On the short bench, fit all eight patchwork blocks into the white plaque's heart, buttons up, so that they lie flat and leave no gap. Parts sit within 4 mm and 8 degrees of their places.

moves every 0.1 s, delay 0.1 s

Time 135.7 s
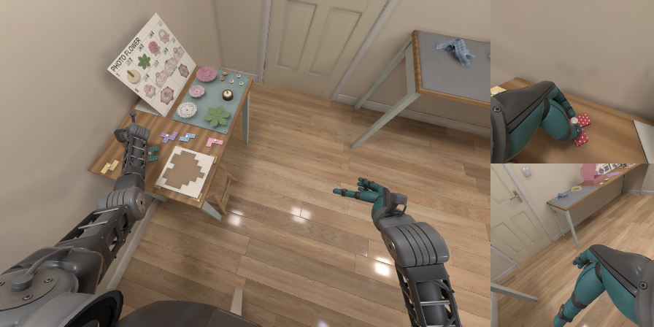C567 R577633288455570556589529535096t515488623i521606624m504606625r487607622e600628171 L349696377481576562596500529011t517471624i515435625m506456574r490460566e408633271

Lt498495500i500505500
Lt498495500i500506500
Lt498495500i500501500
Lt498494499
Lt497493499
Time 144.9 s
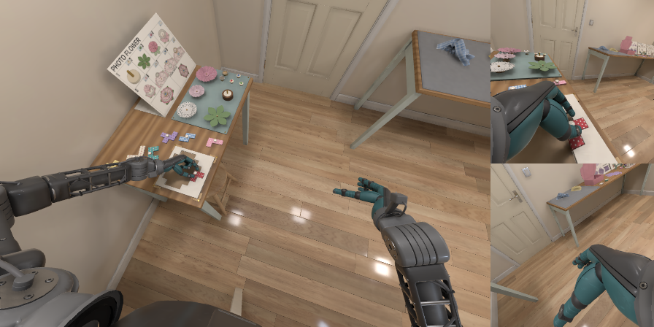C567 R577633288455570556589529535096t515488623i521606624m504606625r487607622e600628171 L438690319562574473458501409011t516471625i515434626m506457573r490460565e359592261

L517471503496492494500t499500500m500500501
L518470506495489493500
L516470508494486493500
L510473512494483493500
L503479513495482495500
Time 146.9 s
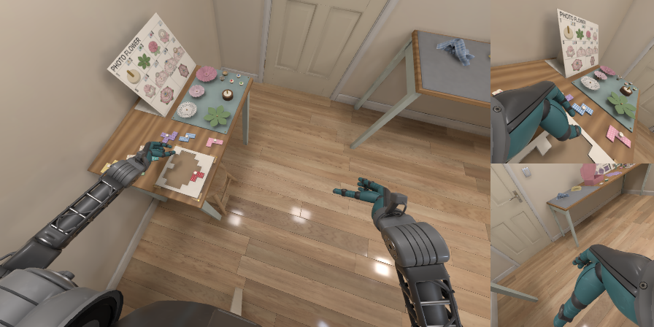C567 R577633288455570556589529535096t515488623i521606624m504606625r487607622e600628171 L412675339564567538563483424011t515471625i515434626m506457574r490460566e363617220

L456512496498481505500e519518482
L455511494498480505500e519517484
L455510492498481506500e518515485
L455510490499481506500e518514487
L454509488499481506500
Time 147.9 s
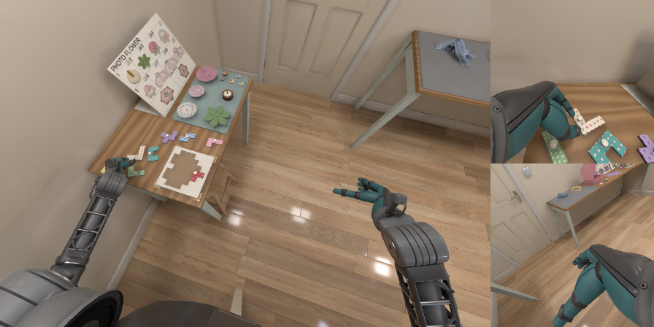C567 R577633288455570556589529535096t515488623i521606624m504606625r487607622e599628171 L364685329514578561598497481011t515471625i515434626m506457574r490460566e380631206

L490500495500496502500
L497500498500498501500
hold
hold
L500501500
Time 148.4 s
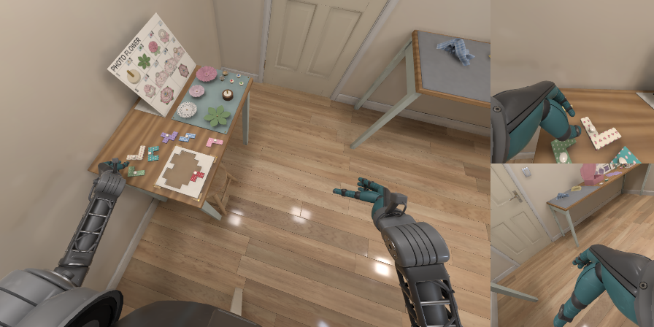C567 R577633288455570556589529535096t515488623i521606624m504606625r487607622e600628171 L359685327507579562599500489011t515471625i515434626m506457574r490460566e382632205

L500503503
L502505507
L503509514
L504514519
L504518522e504508525
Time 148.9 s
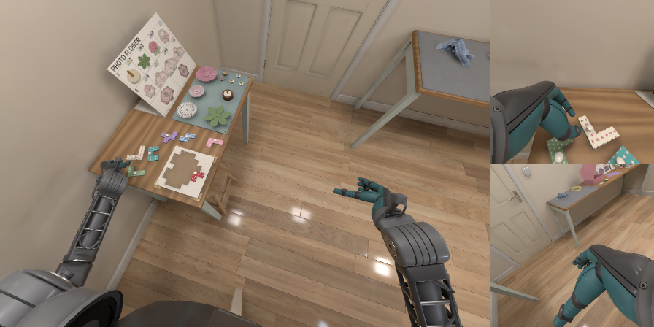C567 R577633288455570556589529535096t515488623i521606624m504606625r487607622e600628171 L360688330507579562599500489011t515471625i515434626m506457574r490460566e383634208

L504519521
L502515516
L501511510
L501506504
hold
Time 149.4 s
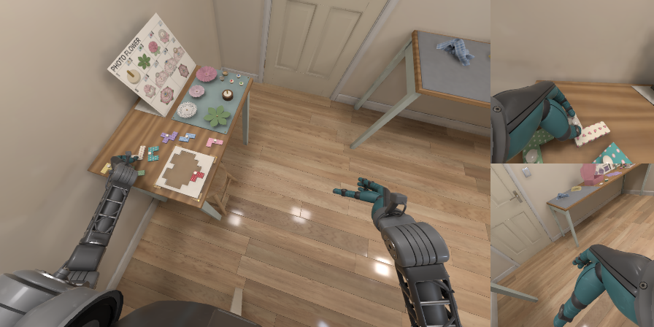C567 R577633288455570556589529535096t515488623i521606624m504606625r487607622e599628171 L361696339507579562599500489011t515471625i515434626m506457574r490460566e386637218

hold
Lt499494500i500507500
hold
Lt499494500i501508500
Lt499494499i501506499
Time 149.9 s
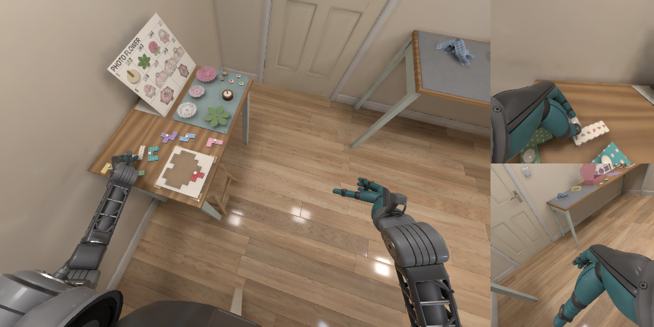C567 R577633288455570556589529535096t515488623i521606624m504606625r487607622e599628171 L361696340507578562599500489005t516468625i515439626m506457574r490460566e386637218

L500502499t499496498i501506498
Lt499492497i501509497m500500497r500500498
Lr500500497
Lm500500497r500500497
L500502499499500500500m500500497r500500497
hold
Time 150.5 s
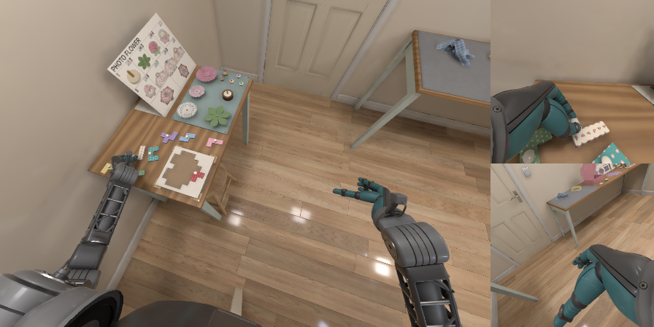C567 R577633288455570556589529535096t515488623i521606624m504606625r487607622e600628171 L361696340507579562599500489003t516466624i516441626m506456571r490459562e386637219

Lm500500497r500500497
L501499499
L501494499m500500497r500499498
L501485499t500494498i501506498
L501475499t501495499i501505498m500500499
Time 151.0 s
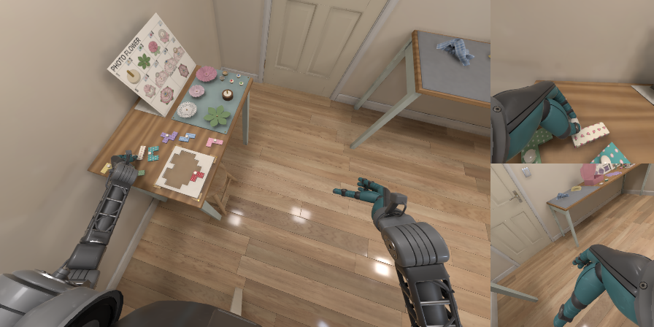C567 R577633288455570556589529535096t515488623i521606624m504606625r487607622e599628171 L361695339507579561599500489003t515466624i516441626m506456567r490459559e386637219

L507474496500501500500r500500501e492494491
L515480492500503500500m500500501e494494487
L525489486500505500500e499496483
L535495481500506500500e504498478
L542499477500507500500e506499475
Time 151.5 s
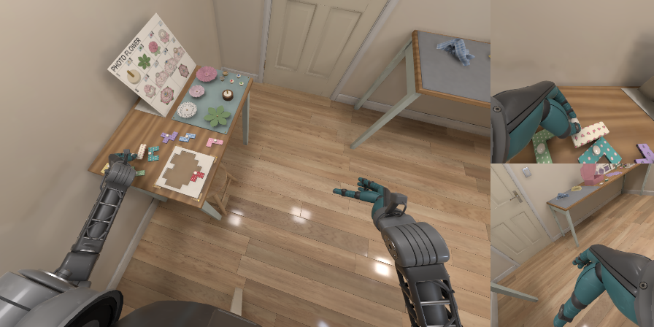C567 R577633288455570556589529535096t515488623i521606624m504606625r487607622e600628171 L371685334510579561599500483003t516467625i516441626m506456567r490459560e384635210

L545501476500508500500e507498475
L545501476500509500500e508498475
L546500476500509500500e509497476
L545501477500509500500e509497478
L543501478500508500500e509496480
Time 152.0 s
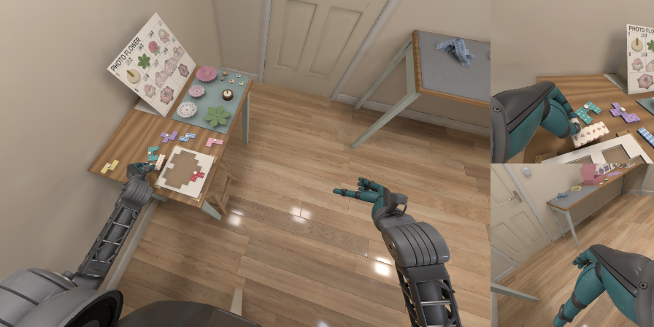C567 R577633288455570556589529535096t515488623i521606624m504606625r487607622e600628171 L393684323518579559595501470003t516467625i516441626m506456567r490459560e387634200

L537503480500507500500e508497484
L528507484500505500500e507499488
L518509491500504500500e506500493
L509508496e504500497
L503506498
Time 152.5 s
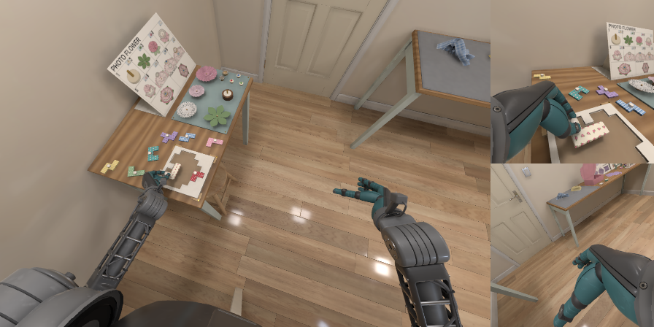C567 R577633288455570556589529535096t515488623i521606624m504606625r487607622e599627171 L409687315523579557592501460003t516467625i516441626m506456567r490459560e392633192

hold
hold
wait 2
Lt501494498m500500501r500500501
L499500501
hold
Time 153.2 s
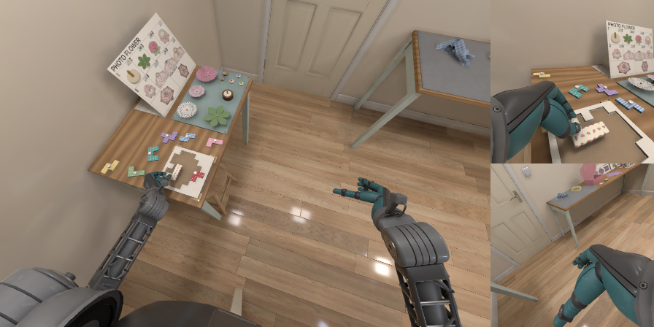C567 R577633288455570556589529535096t515488623i521606624m504606625r487607622e599628171 L409688314524579556592501460003t516466624i516441626m506456568r490459560e393633192

hold
hold
L501502500500500499500
L503505500499499498500
L504506500499499497500
L503506500499500497500
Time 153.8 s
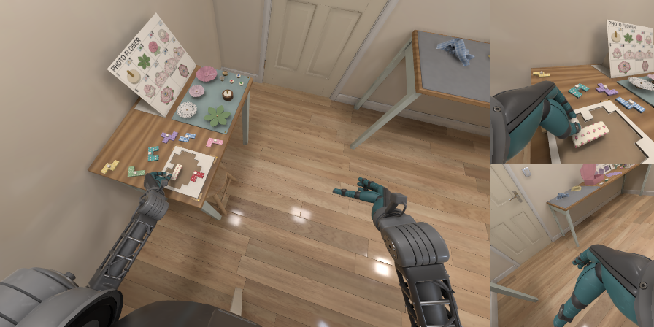C567 R577633288455570556589529535096t515488623i521606624m504606625r487607622e599628171 L409689314524579556592500461003t516466624i516441626m506456568r490459561e393633192

L501505499
L500505500
L501505500
L500504500
L500504500
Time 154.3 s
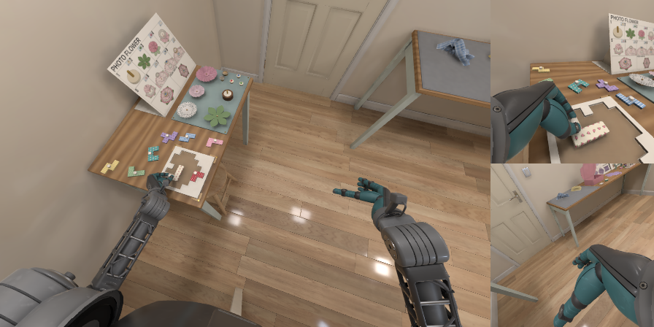C567 R577633288455570556589529535096t515488623i521606624m504606625r487607622e599628171 L410692314527579556592497461003t516466624i516441626m506456568r490459561e394634193

L499503500
L499502499
hold
L499501499
L499501500
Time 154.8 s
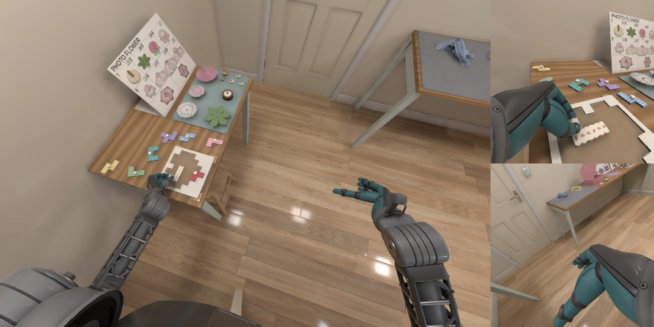C567 R577633288455570556589529535096t515488623i521606624m504606625r487607622e599628171 L410694314526579556592497461003t516466624i516441626m506456568r490459561e394634193

L499502500
L500502500
L500502500
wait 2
L500501499t501497500i500502500
L500500499t500499500i500499500
L500499500t500502500i500498500
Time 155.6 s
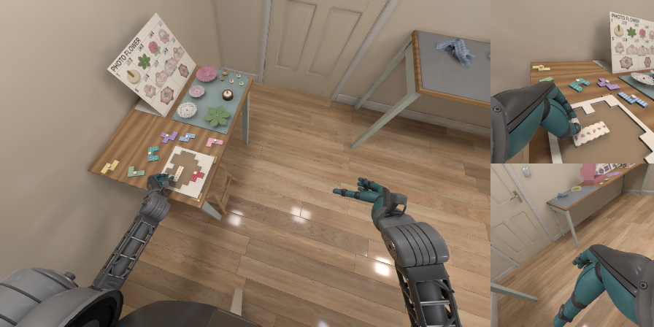C567 R577633288455570556589529535096t515488623i521606624m504606625r487607622e599628171 L410694314526579556592497461004t516467625i516441626m506456568r490459561e394634192

Lt500504500i500496500
Lt500505500i499496500
L501498500t500503500i499496500m500500501r500500501
L501495500m500501503r500501503
L500491500t499500500m500501504r500501504e495498500
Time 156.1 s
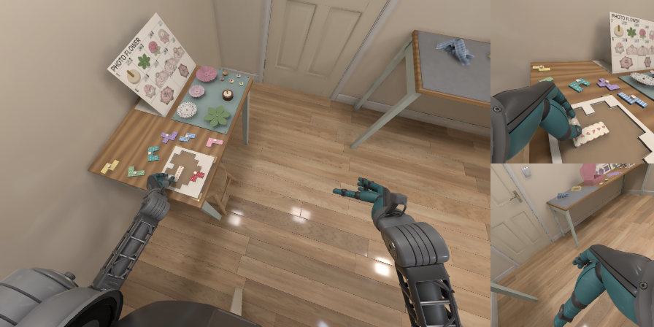C567 R577633288455570556589529535096t515488623i521606624m504606625r487607622e599628171 L410693314526579556592497461011t516472625i515436626m506456569r490459561e394634192

L498485501500499500500e493497500
L496482502m500500502r500500502e494497500
L491486505500496500500m500499502e497500503
L482492510500493500500r500500501
L472496517501490501500
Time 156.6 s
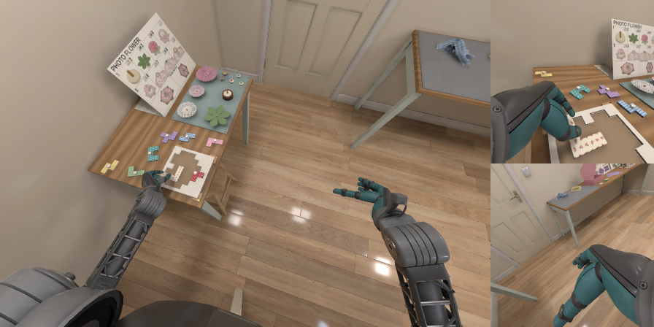C567 R577633288455570556589529535096t515488623i521606624m504606625r487607622e600628171 L406686316523579557594497466012t515472625i515435626m506456574r490460565e392634194

L464498522501488501500e504510520
L460499524500486501500e503511525
L459499524500485501500e503511527
L463500522500486501500e504511526
L468500519500488502500e504508524
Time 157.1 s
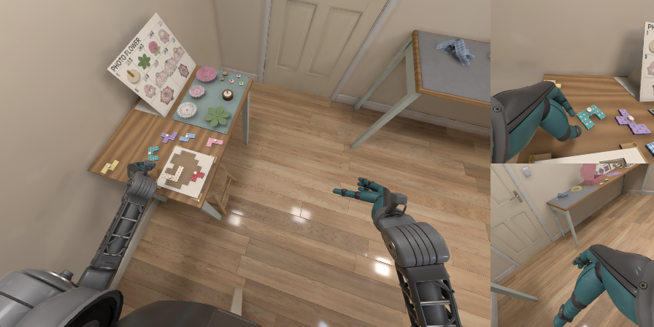C567 R577633288455570556589529535096t515488623i521606624m504606625r487607622e600628171 L387686327509579561599498487012t515472625i515435626m506456574r490460566e393638203

L476500514500492501500
L486500508500495501500
L493501503
hold
hold
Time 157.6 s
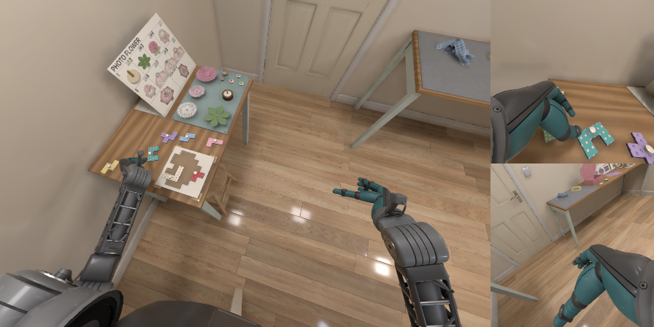C567 R577633288455570556589529535096t515488623i521606624m504606625r487607622e599628171 L378686332501579562600500498012t515472625i515435626m506456574r490460566e394641211

hold
L501502503
L502505507
L503510513
L504514518
L504517521
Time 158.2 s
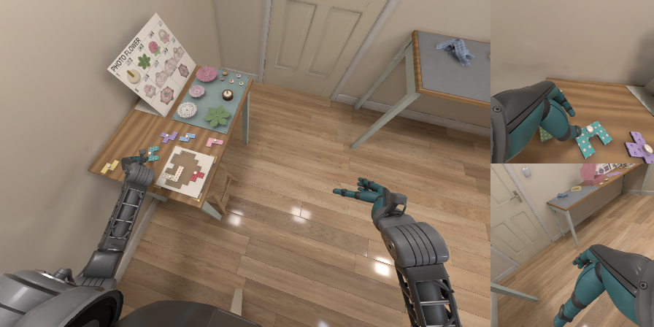C567 R577633288455570556589529535096t515488623i521606624m504606625r487607622e599628171 L378688335501579561600500498012t515472625i515435626m506456574r490460566e395642214

L504518521e505505523
L502515516
L501510510
L500506504
hold
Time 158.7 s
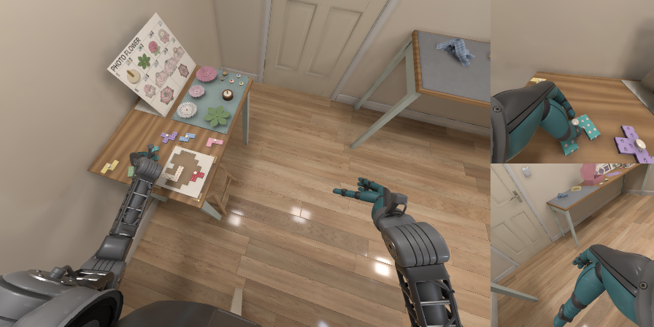C567 R577633288455570556589529535096t515488623i521606624m504606625r487607622e600628171 L380696344501579562600501498012t515472625i515435626m506456574r490460566e398644224

hold
Lt500494500i500506500
hold
Lt500494500i501507500
Lt500494500i501507500
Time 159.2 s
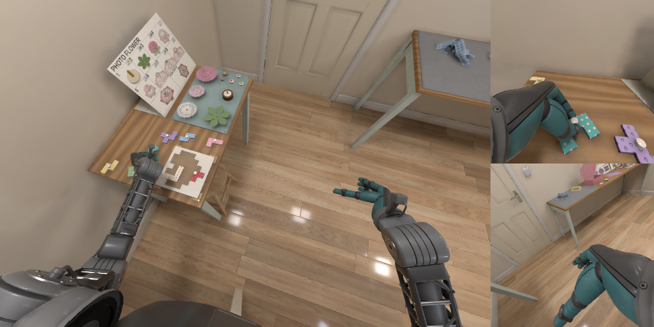C567 R577633288455570556589529535096t515488623i521606624m504606625r487607622e600628171 L380696345501579562600500498005t515468625i515440626m506456574r490460566e398644224

Lt500496499i501505499
Lt500493497i501508497m500500497r500500498
Lr500500497
Lt500494498i500504498m500500497r500500497
Lt500495499m500500497r500500497
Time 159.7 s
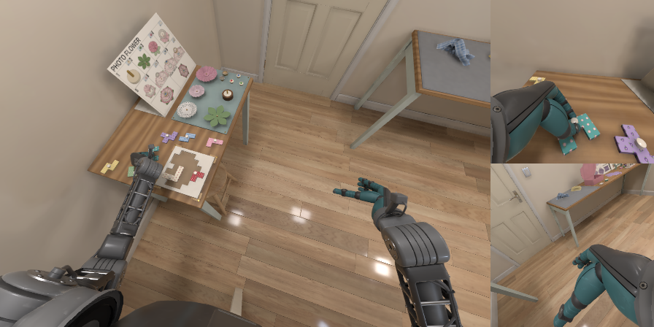C567 R577633288455570556589529535096t515488623i521606624m504606625r487607622e600628171 L380696344501579562600500498003t515467624i516442626m506456571r490460563e398644224

Lm500500497
Lr500499498
L500499500
L500495500
L500489500
L501480500
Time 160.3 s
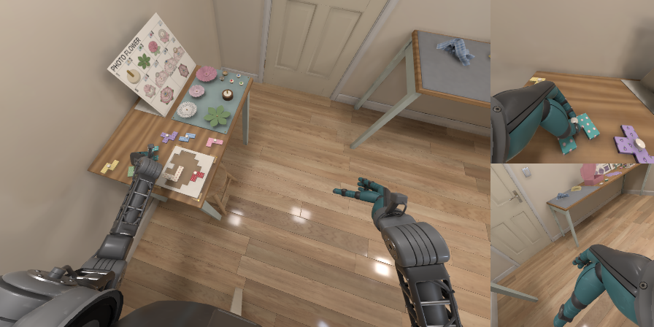C567 R577633288455570556589529535096t515488623i521606624m504606625r487607622e600628171 L380695344501579562600500498004t515467625i516441626m507456568r490459560e398644224

L504474499500501500500
L513477498500504500500e493497494
L523485496500508500500e494497491
L536493494500511500500e497498488
L546498492500514499500e499498487
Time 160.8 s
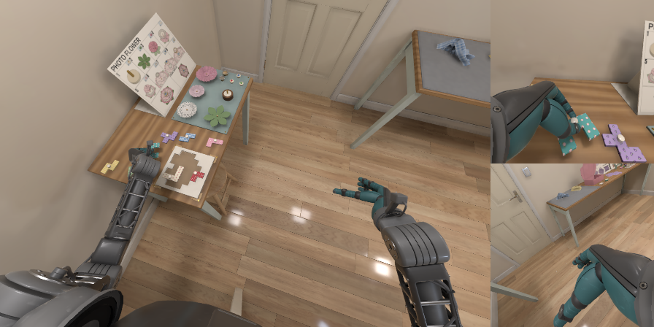C567 R577633288455570556589529535096t515488623i521606624m504606625r487607622e600628171 L387685343506579561599500490004t515467625i516441626m507456568r490459560e396643221

L551500491500517499500e499498487
L552501491500518500500e498498489
L551501491500517500500e498498492
L547502492500515500500e498499495
L536505494500512499500
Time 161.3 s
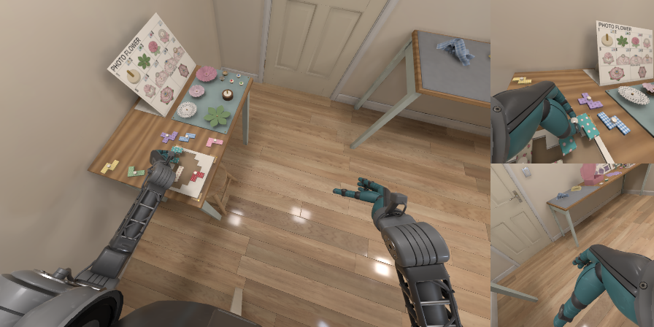C567 R577633288455570556589529535096t515488623i521606624m504606625r487607622e600628171 L414685339524579557592500462004t515467625i516441626m507456568r490459560e396642216

L525510496500508499500
L513510498500504500500
L505508499500502500500
L500505500t502495499
hold
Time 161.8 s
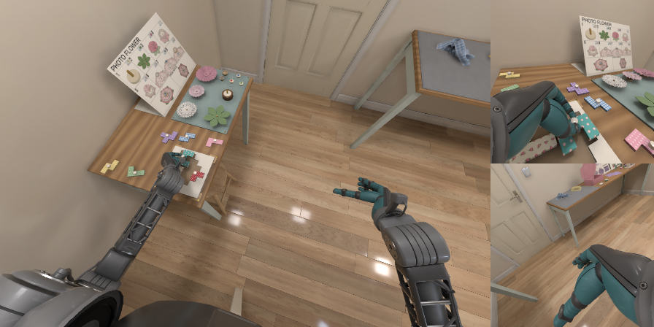C567 R577633288455570556589529535096t515488623i521606624m504606625r487607622e600628171 L424689337530579554588500452004t515467625i516441626m507456568r490459560e397642215

L500500500
hold
hold
L500503500500501500500
L500506500500502501500
L499507499
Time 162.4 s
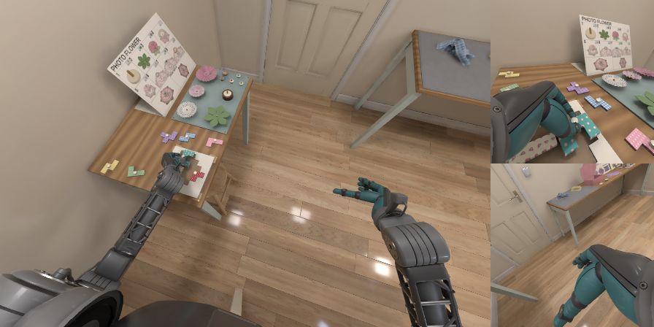C567 R577633288455570556589529535096t515488623i521606624m504606625r487607622e600628171 L424689337530579554588500452004t516467625i516441626m507456568r490459560e396642215

L500506499
L500505500
L500504501
L500504500t500495499
L500503500
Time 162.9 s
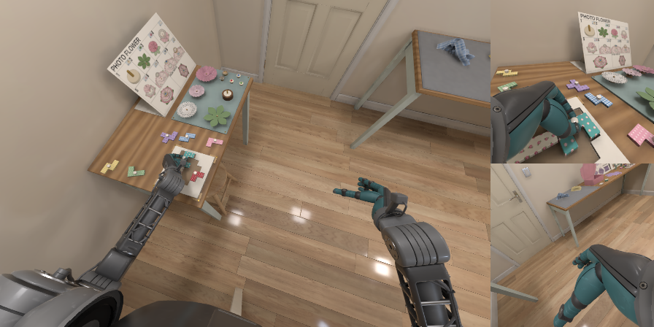C567 R577633288455570556589529535096t515488623i521606624m504606625r487607622e600628171 L423692337530579553587500450004t516467625i516441626m507456568r490459560e397642215

L500503500
L500502500
L501502500
L501502500
hold
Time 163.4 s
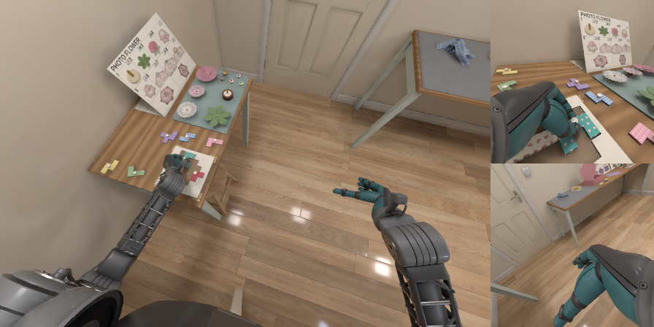C567 R577633288455570556589529535096t515488623i521606624m504606625r487607622e600628171 L424694337530579553587500451004t516467625i516441626m507456568r490459560e397643215

L500501500
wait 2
L500500500t500498499i501502499
L500499500t499500500i500499500
L500498500t500502500i500498500
L500497500t500504500i499496500
Lt500506500i499495500m500500502r500500501
